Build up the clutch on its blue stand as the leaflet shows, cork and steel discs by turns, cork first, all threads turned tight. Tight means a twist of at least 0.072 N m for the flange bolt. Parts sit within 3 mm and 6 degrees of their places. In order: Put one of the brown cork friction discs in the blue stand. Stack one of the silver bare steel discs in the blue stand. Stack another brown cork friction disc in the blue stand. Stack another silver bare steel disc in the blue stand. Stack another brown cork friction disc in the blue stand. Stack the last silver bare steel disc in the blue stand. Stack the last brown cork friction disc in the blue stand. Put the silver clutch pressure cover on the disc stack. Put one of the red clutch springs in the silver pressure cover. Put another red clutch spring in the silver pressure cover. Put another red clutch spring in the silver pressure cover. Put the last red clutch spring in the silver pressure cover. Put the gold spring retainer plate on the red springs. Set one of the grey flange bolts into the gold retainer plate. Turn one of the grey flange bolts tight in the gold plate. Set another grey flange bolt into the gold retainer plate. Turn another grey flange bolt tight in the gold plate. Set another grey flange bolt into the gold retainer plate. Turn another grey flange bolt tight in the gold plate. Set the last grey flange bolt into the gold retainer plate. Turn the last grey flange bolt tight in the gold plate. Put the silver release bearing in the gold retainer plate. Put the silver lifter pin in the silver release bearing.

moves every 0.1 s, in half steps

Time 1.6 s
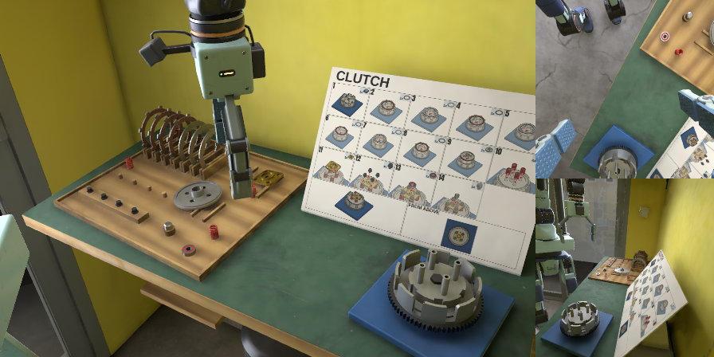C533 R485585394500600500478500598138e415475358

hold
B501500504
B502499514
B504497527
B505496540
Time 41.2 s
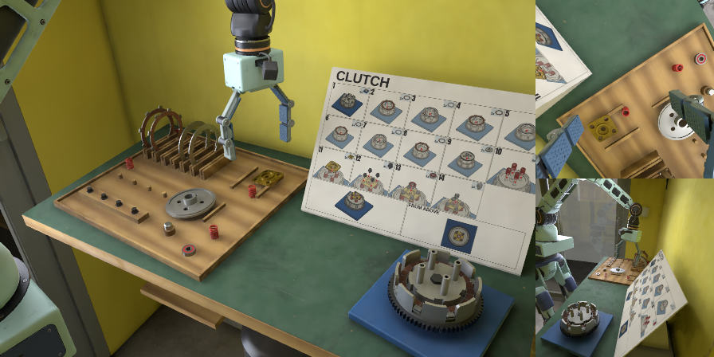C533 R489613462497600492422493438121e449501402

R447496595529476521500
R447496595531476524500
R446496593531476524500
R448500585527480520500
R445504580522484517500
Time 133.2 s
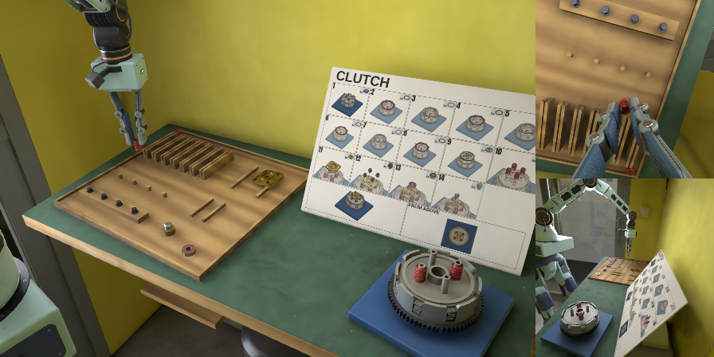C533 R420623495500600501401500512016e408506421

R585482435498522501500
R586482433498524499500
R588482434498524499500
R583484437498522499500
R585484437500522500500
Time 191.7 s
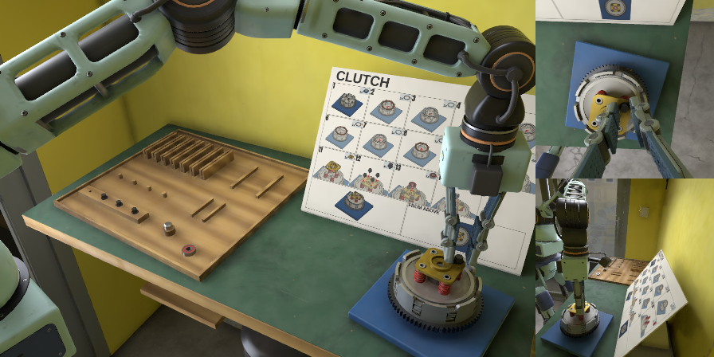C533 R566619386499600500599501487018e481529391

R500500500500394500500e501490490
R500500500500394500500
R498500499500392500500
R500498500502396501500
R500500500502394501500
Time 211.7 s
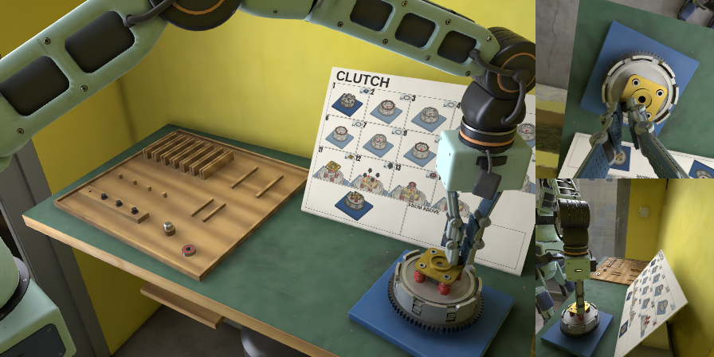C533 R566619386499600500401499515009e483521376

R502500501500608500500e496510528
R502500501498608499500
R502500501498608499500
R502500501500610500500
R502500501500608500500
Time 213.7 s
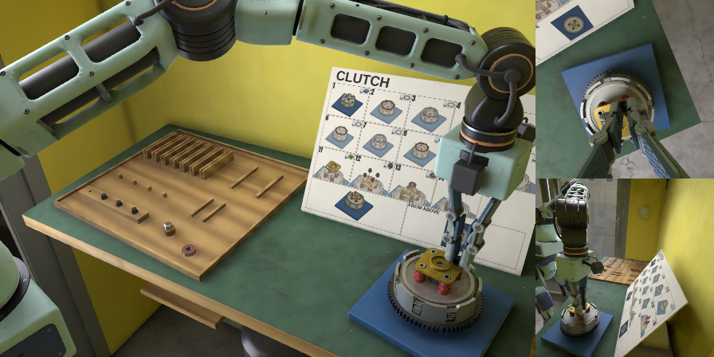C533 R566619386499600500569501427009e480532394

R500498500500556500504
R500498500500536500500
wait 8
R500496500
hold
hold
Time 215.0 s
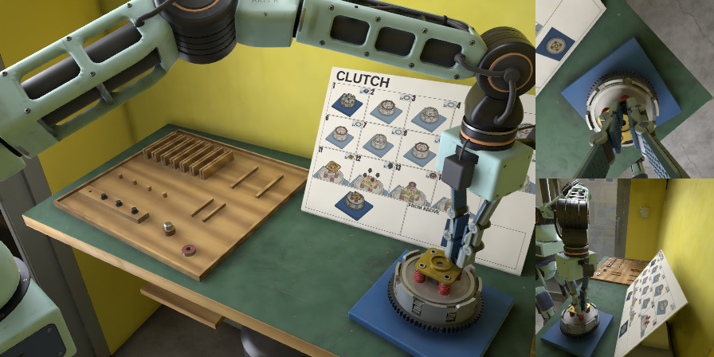C533 R566619386499600500547501412009e480533395

R500496500500500500510
R500496500500500500508
hold
hold
hold
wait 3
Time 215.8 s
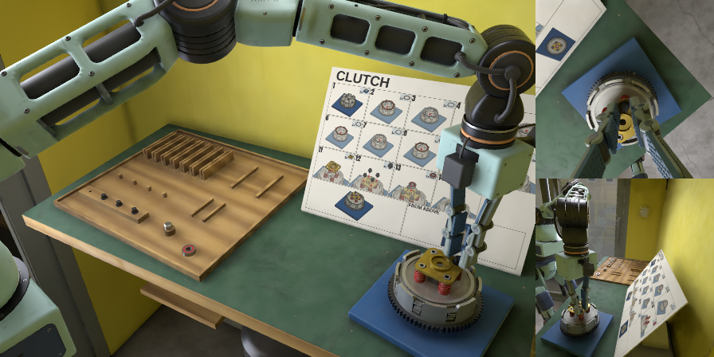C533 R566619386499600500547501412018e480533395

R500502500
hold
R500502500
hold
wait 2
R500500500500478500500
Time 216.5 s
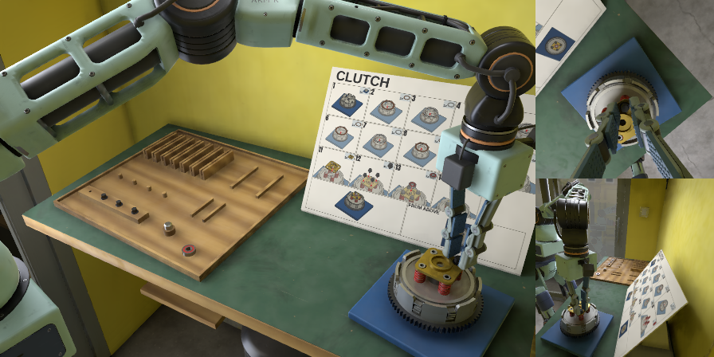C533 R566619386499600500549501413018e480533395

R500500500500458500482
R500500500500468500500
hold
hold
hold
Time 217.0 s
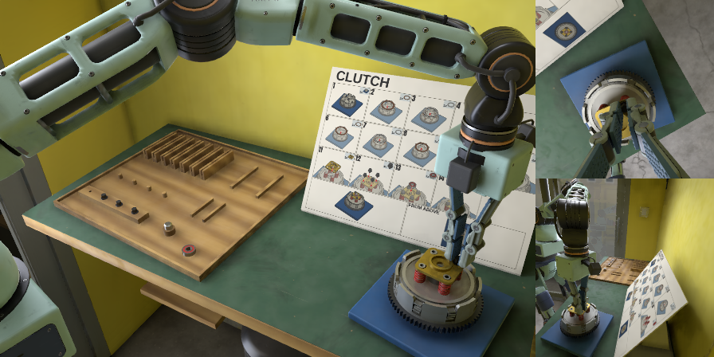C533 R566619386499600500564501423009e481532394

hold
R500498500500502500500
R500498500500514500500
R500498500500524500500
R500498500501518498500
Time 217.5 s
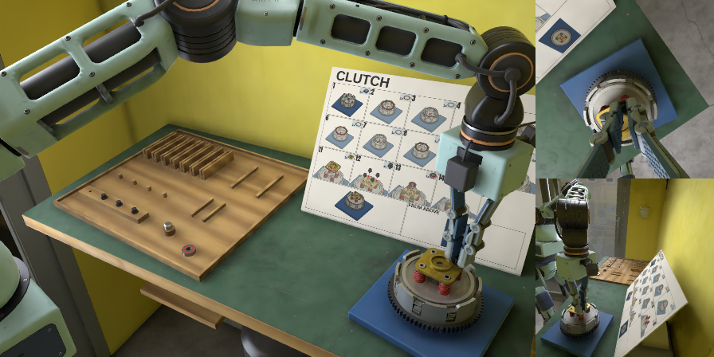C533 R566619386499600500557501418009e481532394

hold
R500498500500502500500
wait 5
R500496500
hold
hold
R500496500500502500510
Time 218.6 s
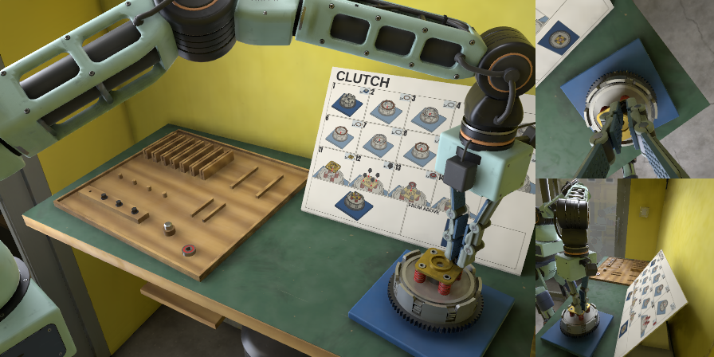C533 R566619386499600500555501416009e480532394

R500496500500502500509
hold
R498500499500500500500
hold
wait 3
R500502500
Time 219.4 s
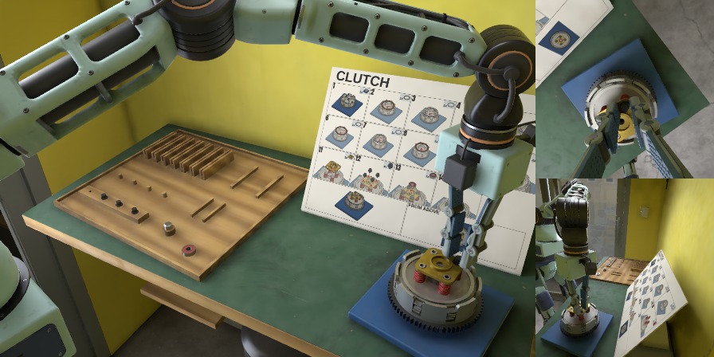C533 R566619386499600500554501416018e480532394

hold
R500502500
hold
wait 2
R500492500
R498484501500498500505
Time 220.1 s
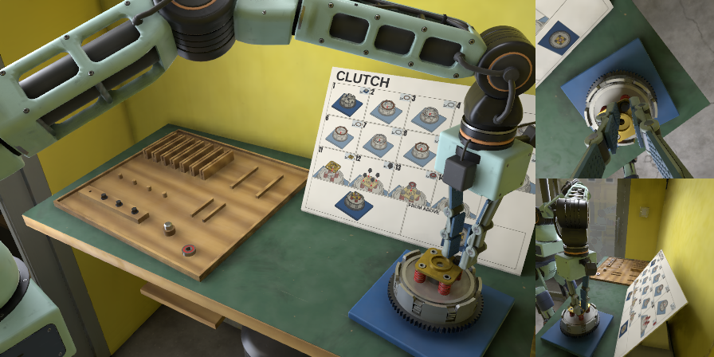C533 R566619386499600500554501416018e480532394

R488476507500492500500
R476476512500484500500
R458480521500472500500e462466531
R441488531500462500500
R426498539500454500500
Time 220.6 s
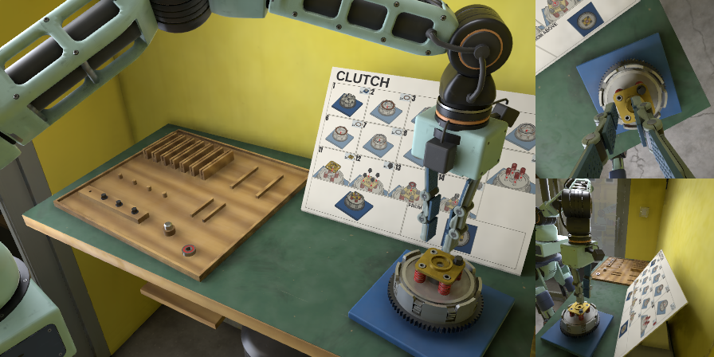C533 R557613390500600501570500429023e472523400

R417504541499450502500
R414508544498446501500
R417508542498446499500
R415508542499446502500
R417508542499448502500
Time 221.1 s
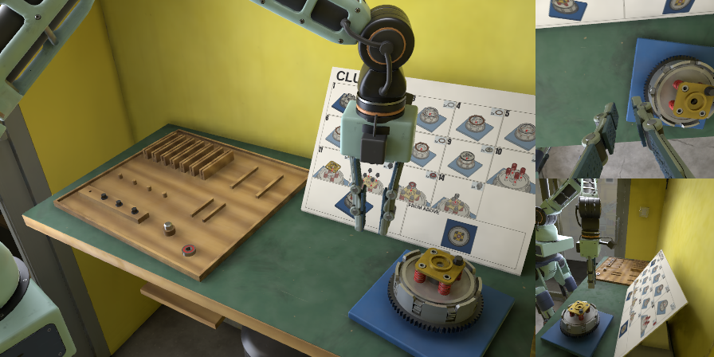C533 R534615402500600500596500471023e454509407

R416508544499446502500
R416508544499446502500e442466506
R417506542499448502500
R417508542499448502500
R417508542500448500500
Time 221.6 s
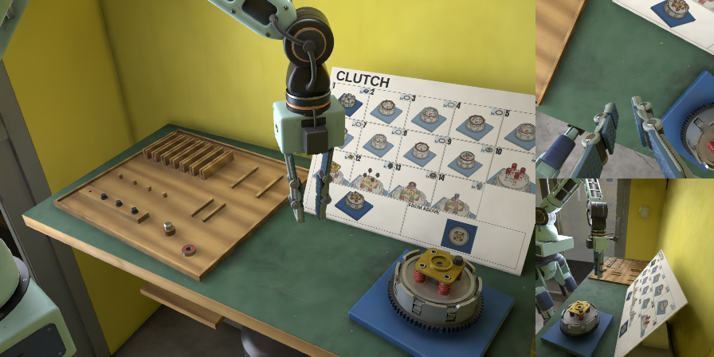C533 R510617414500600500597500522023e437499407

R417508542500448500500
R414508544499446502500
R417508542499446502500
R417508542499446502500
R417506542499448502500
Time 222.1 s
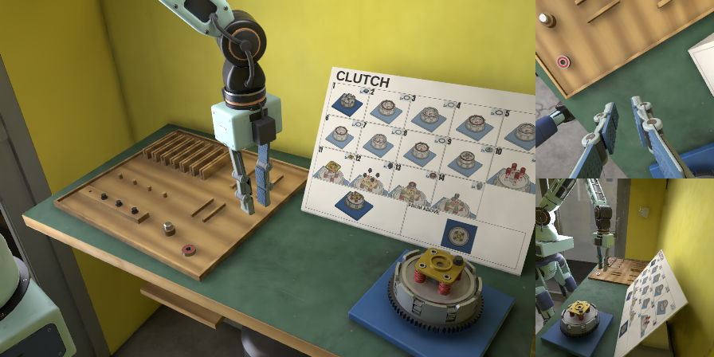C533 R487620425500600500574500568023e425491403

R417506542500448500500
R416508544500446500500
R415508542499446502500
R416508544499446502500
R417508542501448502500
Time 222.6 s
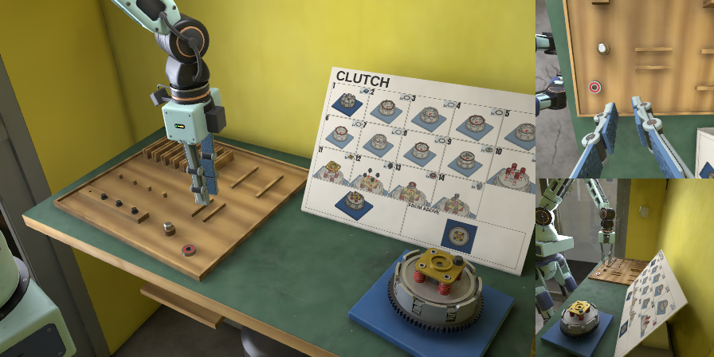C533 R464622437501600500531500595023e416488400

R417508542501446502500
R417508542500446500500
R416508544500448500500
R417508542499448502500e469504508
R417508542499448502500
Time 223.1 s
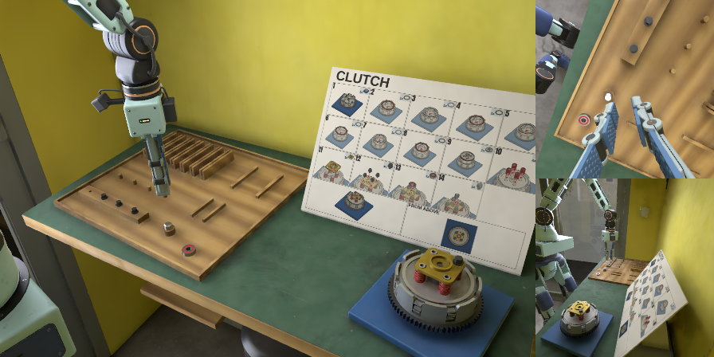C533 R441624448500600500481500598023e408488401

R414508544500446500500
R414508544502446501500
R417508541501448502500
R419508541499448502500
R421514542500452500500
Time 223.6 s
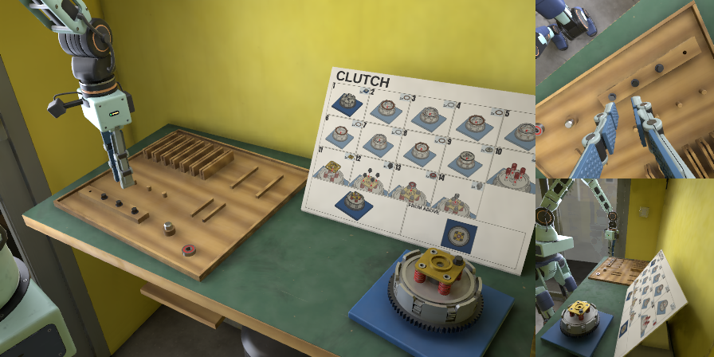C533 R418626460500600500435500576023e401490404

R429522538500460500500
R444528529501470502500
R458530521501480502500
R476526512
R486520506
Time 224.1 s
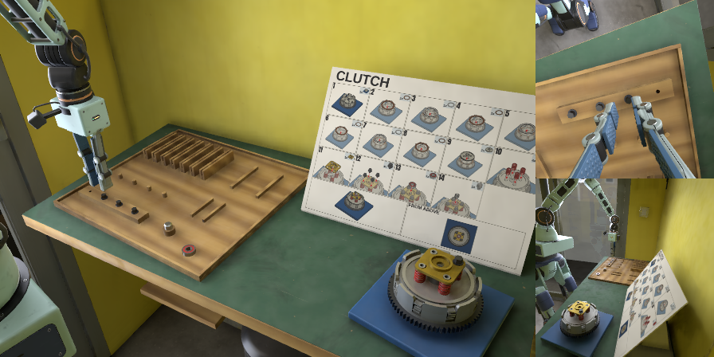C533 R404633467500600499418500557023e397496411

R495510503
hold
R502500501
hold
R500500500
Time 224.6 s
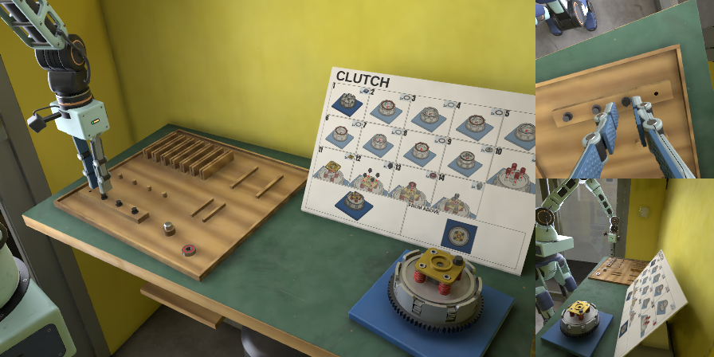C533 R403635467499600500418500558023e397497412

hold
R500502500
R499506502
R499512502500502500500
R499518502500504500500
R499522502500504500500
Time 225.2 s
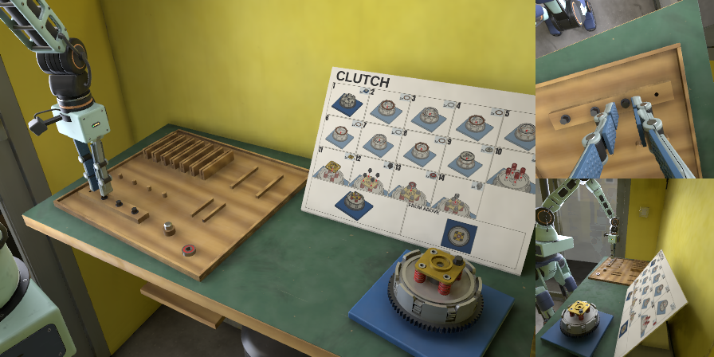C533 R403637468499600500419500559023e396498413

R499522502
R500516500
R500510500
hold
R500502500
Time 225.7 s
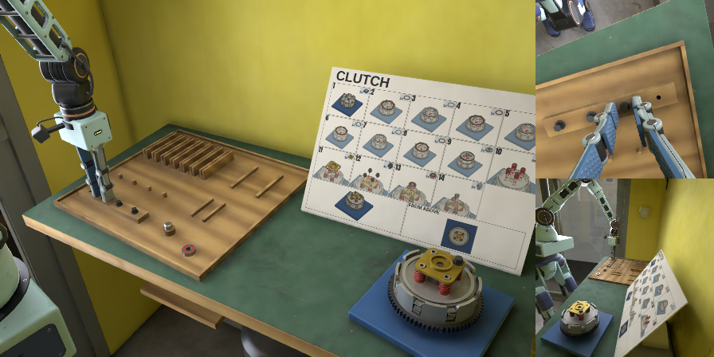C533 R403641468499600500420500560023e396501416

R500500500500502500477
hold
hold
hold
hold
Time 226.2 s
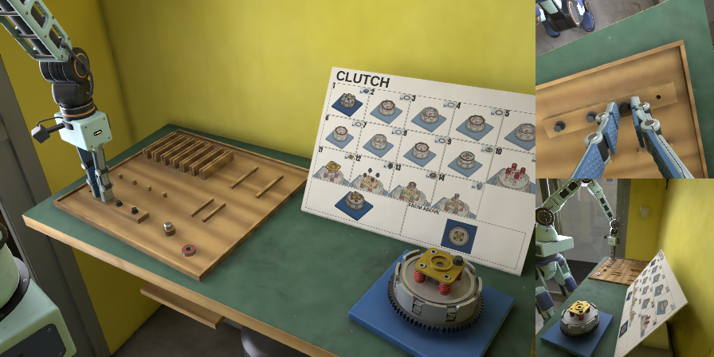C533 R403641468499600500420500560014e396501416

hold
hold
hold
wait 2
R500498500
R500496500
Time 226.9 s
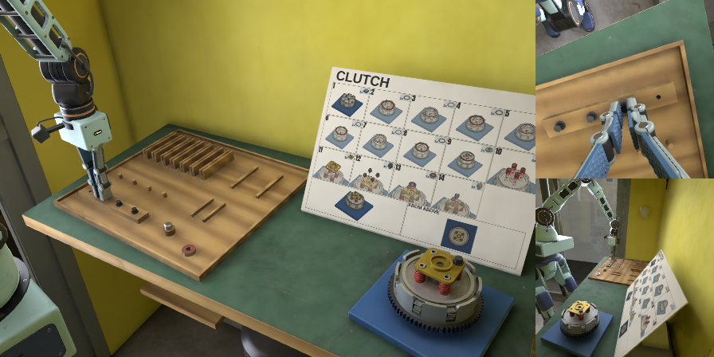C533 R403641468499600500420500560009e396501415

R501490498
R501480498
R502466499
R505454497500498500500
R517446490500496500500
